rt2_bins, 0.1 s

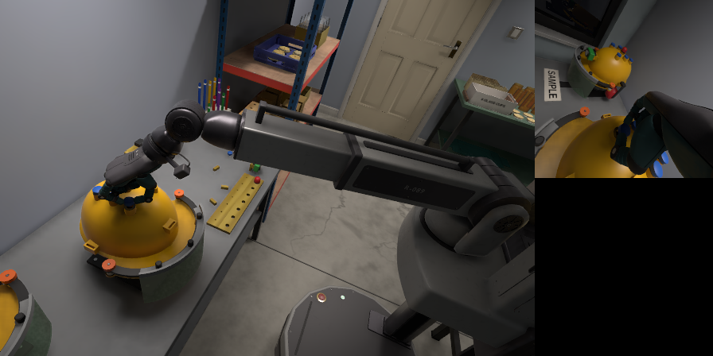R 755 343 279, 4 3 -100, 76 65 5, 1, tips 18 32 104, 18 63 105, 7 33 70, -8 28 64, -17 31 56. Base. Camera 395 671 782, 18 -74 -65, -91 -38 18

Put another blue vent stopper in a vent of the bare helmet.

0 128 128 127 128 128 128 255 128 128 128 128 128 128 128 128 128 128 128 128 128 128 128 128 128 128
